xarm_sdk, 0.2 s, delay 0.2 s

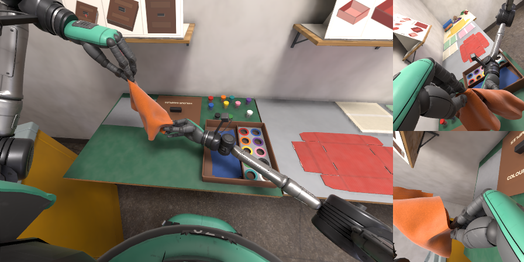R 406 164 203, -38 89 25, 87 43 -24, 0, tips 13 41 125, 20 50 125, 3 50 126, -12 47 121, -28 49 110. L 426 245 378, 2 -32 -95, -7 95 -32, 0, tips 17 -45 122, 22 -56 127, 4 -50 123, -13 -47 121, -27 -49 110. Base. Head 8 46. Camera 120 11 560, 62 10 -78, 14 -99 -1
right.set_servo_cartesian([405.8, 164.2, 202.7, -43.4, -69.6, -21.9])
right.set_gripper_position(0)
right.move_thumb(12.8, 40.7, 125.0)
right.move_index(19.9, 50.0, 125.5)
right.move_middle(3.0, 49.9, 125.6)
right.move_ring(-12.3, 47.0, 121.2)
right.move_little(-28.0, 48.9, 109.6)
left.set_servo_cartesian([426.1, 244.5, 378.0, -161.5, -0.4, -175.9])
left.set_gripper_position(0)
left.move_thumb(17.2, -45.0, 122.5)
left.move_index(22.2, -56.2, 127.1)
left.move_middle(3.8, -50.1, 123.4)
left.move_ring(-12.6, -47.4, 121.4)
left.move_little(-27.3, -48.8, 109.6)
base.move(0.0, 0.0, 0.0)
head.move(8.0, 46.0)

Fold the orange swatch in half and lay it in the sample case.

right.set_servo_cartesian([418.2, 149.7, 221.5, -55.1, -78.8, -1.0])
right.move_thumb(17.3, 63.2, 116.6)
right.move_index(19.4, 36.8, 120.4)
right.move_middle(3.9, 44.5, 123.1)
right.move_ring(-12.3, 46.8, 121.1)
right.move_little(-27.9, 48.8, 109.6)
left.set_servo_cartesian([426.7, 263.8, 364.8, -160.9, -0.4, -176.0])
left.move_thumb(17.2, -58.4, 116.8)
left.move_index(19.5, -38.4, 120.0)
left.move_middle(4.3, -49.2, 122.9)
left.move_ring(-12.6, -47.8, 121.4)
left.move_little(-27.2, -49.2, 109.6)
base.move(0.0, -0.1, 0.0)
head.move(8.1, 46.0)
